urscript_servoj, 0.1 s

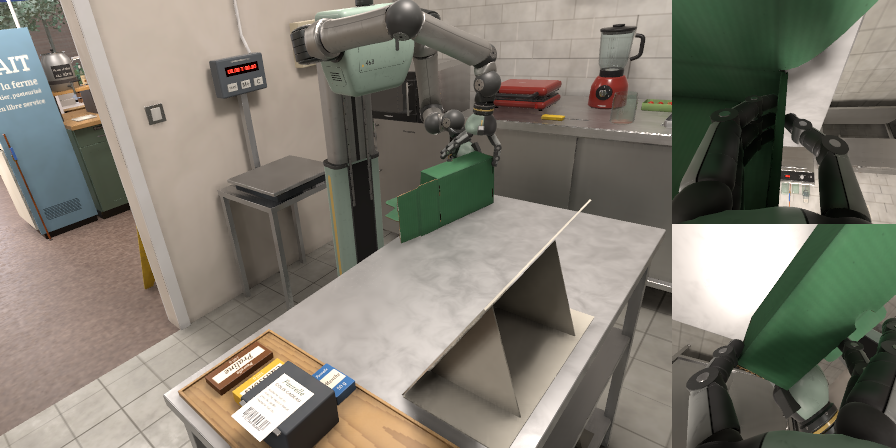R joints 101 -12 -120 79 -65 21 -43, 466 87 1023, -7 -8 -99, -72 -69 11, 106, tips 0 -57 147, 23 102 129, 0 66 147, -23 102 129. L joints -11 17 -38 121 48 -68 -97, 450 137 921, 57 -2 -82, 0 100 -2, 5, tips 0 7 144, 23 -15 148, 0 -15 147, -23 -16 146. Torso joints 890. Base. Camera 1393 -991 1516, -78 45 -44, 55 83 -11
servoj([1.7672, -0.2106, -2.0864, 1.3836, -1.1357, 0.3629, -0.7454]) # right
rq_move(41) # right
set_thumb([0.000, -0.057, 0.147]) # right
set_index([0.023, 0.102, 0.129]) # right
set_middle([0.000, 0.066, 0.147]) # right
set_ring([-0.023, 0.102, 0.129]) # right
servoj([-0.1919, 0.2925, -0.6693, 2.1177, 0.8338, -1.1930, -1.6920]) # left
rq_move(246) # left
set_thumb([0.000, 0.007, 0.144]) # left
set_index([0.023, -0.015, 0.148]) # left
set_middle([0.000, -0.015, 0.147]) # left
set_ring([-0.023, -0.016, 0.146]) # left
set_torso([0.890])
set_base([0.000, 0.000, 0.0000])

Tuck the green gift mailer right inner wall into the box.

servoj([1.7644, -0.2241, -2.0957, 1.3711, -1.1372, 0.3840, -0.7771]) # right
rq_move(73) # right
set_thumb([0.000, -0.042, 0.148]) # right
set_middle([0.000, 0.065, 0.147]) # right
servoj([-0.1435, 0.3256, -0.7212, 2.1164, 0.9123, -1.2581, -1.7057]) # left
rq_move(255) # left
set_thumb([0.000, 0.000, 0.141]) # left
set_index([0.023, -0.007, 0.145]) # left
set_middle([0.000, -0.008, 0.145]) # left
set_ring([-0.023, -0.013, 0.145]) # left
set_base([0.000, 0.000, 0.0001])
